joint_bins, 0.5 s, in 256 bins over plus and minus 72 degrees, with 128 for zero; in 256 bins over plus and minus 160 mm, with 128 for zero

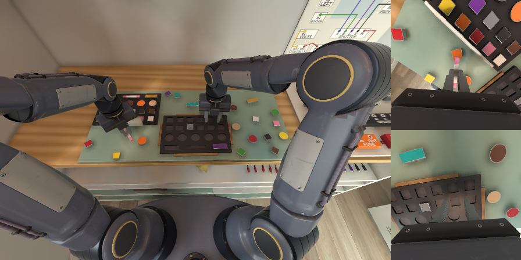R joints -26 35 -6 96 -18 58 35, 460 -76 59, 0 0 -100, -6 -100 0, 38. L joints -12 16 -16 112 -20 53 45, 399 259 63, 0 1 -100, 58 -81 0, 9. Torso joints 409. Base. Head -1 56. Camera 43 0 610, 55 -1 -83, -1 -100 0

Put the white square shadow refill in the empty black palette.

148 119 122 129 128 127 108 88 101 134 131 134 130 127 193 0 128 128 128 128 128 128
